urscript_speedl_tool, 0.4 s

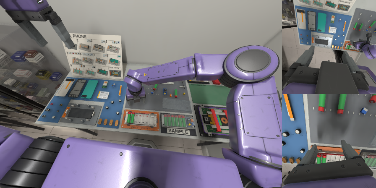R -28 519 268, 0 100 0, 98 0 19, 78. L -300 184 327, 0 100 0, 99 0 -12, 94. Base. Head 7 58. Camera 1382, 0 85 53, 100 0 0

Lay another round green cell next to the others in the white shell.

speedl(in_tool([0.124, 0.031, 0.004, 0.00, -0.01, 1.84]), a=5) # right
rq_move(44) # right
speedl(in_tool([0.000, 0.000, 0.000, 0.00, 0.00, 0.00]), a=5) # left
rq_move(0) # left
set_base([0.000, 0.000, 0.000])
set_head([0.00, 0.00])
